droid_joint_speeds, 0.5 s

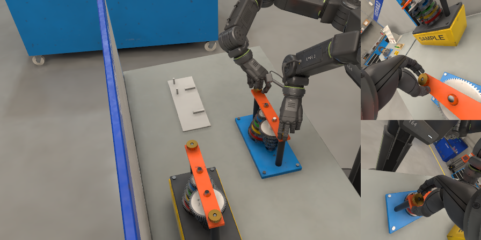R joints 104 42 -105 98 137 -77 -85, 431 -112 174, 0 0 -100, -68 73 0, 35, tips 12 15 104, 20 63 105, 6 63 105, -8 34 55, -18 33 50. L joints 137 9 -134 120 102 -76 150, 431 110 174, 0 0 -100, -47 -88 0, 36, tips 12 -15 104, 19 -64 105, 5 -63 105, -9 -34 56, -18 -33 50. Torso joints 711. Base. Camera 848 862 1047, -10 -71 -70, -97 21 -8

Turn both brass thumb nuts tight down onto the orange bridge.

[0.03, 0.12, -0.03, 0.13, -0.04, 0.24, 0.31, 0.70, 0.000, 0.011, 0.000, 0.000, -0.003, 0.000, 0.000, -0.007, 0.000, 0.000, 0.000, 0.000, 0.000, 0.000, 0.000, 0.06, 0.07, -0.03, 0.16, -0.25, 0.16, -0.22, 0.73, 0.000, -0.011, 0.000, 0.000, 0.014, 0.000, 0.001, 0.007, 0.000, 0.000, 0.000, 0.000, 0.000, 0.000, 0.000, 0.001, 0.000, 0.000, 0.000]
